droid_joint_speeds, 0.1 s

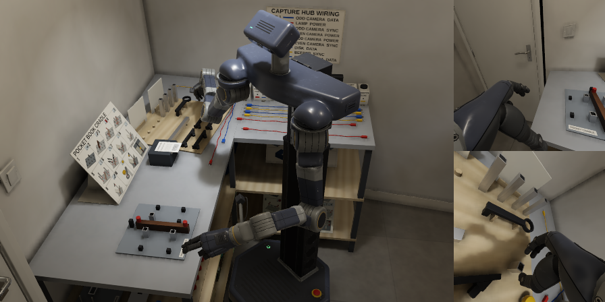R joints 97 48 28 51 -8 -57 -44, -111 -796 83, -26 -3 -97, 11 -99 0, 38, tips 15 20 124, 24 73 126, 6 74 125, -10 40 66, -21 39 60. L joints 52 17 -36 105 56 -74 -8, 502 174 198, 15 -57 -80, -95 15 -28, 96, tips 15 12 123, 23 -106 124, 6 -106 125, -10 -40 66, -21 -39 60. Torso joints 638. Base. Camera 925 1011 1260, -44 -67 -60, -82 57 -5

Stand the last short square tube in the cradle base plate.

[0.09, 0.02, 0.00, -0.28, 0.03, 0.24, -0.06, 0.60, 0.000, 0.000, 0.000, 0.000, 0.000, 0.000, 0.000, 0.000, 0.000, 0.000, 0.000, 0.000, 0.000, 0.000, 0.000, 0.00, 0.00, 0.00, -0.01, 0.00, 0.00, 0.00, 0.00, 0.000, 0.000, 0.000, 0.000, 0.000, 0.000, 0.000, 0.000, 0.000, 0.000, 0.000, 0.000, 0.000, 0.000, 0.000, 0.000, 0.000, 0.000, 0.00]
